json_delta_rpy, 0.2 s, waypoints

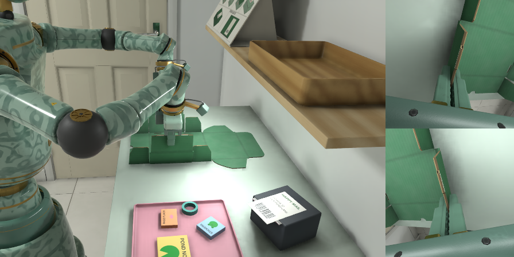R 527 -199 913, 3 30 -95, -10 -95 -30, 2. L 562 102 913, -3 -29 -96, -10 -95 29, 2. Base. Camera 373 -1041 1366, 23 87 -43, 97 -24 3

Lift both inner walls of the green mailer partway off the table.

{"right": {"position": {"x": -2.9, "y": -23.5, "z": -13.3}, "rotation": {"roll": 8.8, "pitch": -1.1, "yaw": -0.1}, "grip": 0.00}, "left": {"position": {"x": 2.6, "y": 23.8, "z": -13.3}, "rotation": {"roll": -8.6, "pitch": 0.8, "yaw": 0.4}, "grip": 0.00}, "base": {"forward": 0.0, "left": -0.1, "turn_left": 0.0}}
